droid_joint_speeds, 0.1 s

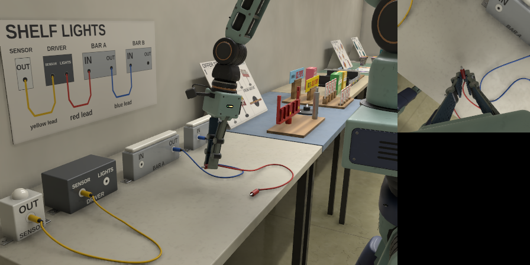R joints 32 44 21 118 -16 17 -55, 460 -61 857, 9 15 -98, 80 -60 -1, 11. Torso joints 429. Base. Camera -6 778 1200, 50 -83 -27, -86 -52 0

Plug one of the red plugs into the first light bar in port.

[-1.08, 0.15, -0.73, -0.63, 0.75, 0.06, 1.62, 1.00, 0.000, 0.000, 0.000, 0.00]
